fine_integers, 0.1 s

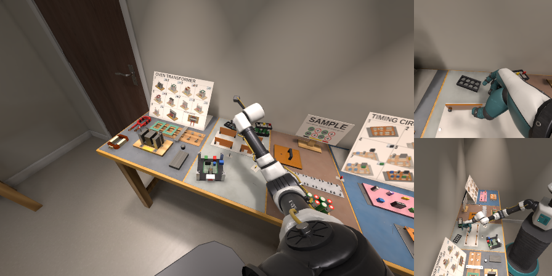R 571 -541 94, 44 15 -88, 33 -94 0, 42, tips 15 8 125, 15 86 125, 7 44 74, -10 40 66, -21 39 60. Base. Head -30 38. Camera 110 -47 566, 63 -39 -67, -50 -87 4
57146,-54065,9366,-29308,-5032,-7311,4223,1546,773,12455,1527,8605,12530,665,4388,7402,-1017,4010,6588,-2108,3925,5960,0,0,0,-5229,6636

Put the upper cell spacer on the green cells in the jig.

57103,-54177,9335,-29302,-5031,-7320,4239,1547,752,12453,1529,8624,12530,663,4394,7405,-1028,4029,6551,-2127,3928,5888,1553,185,-1,-5215,6635
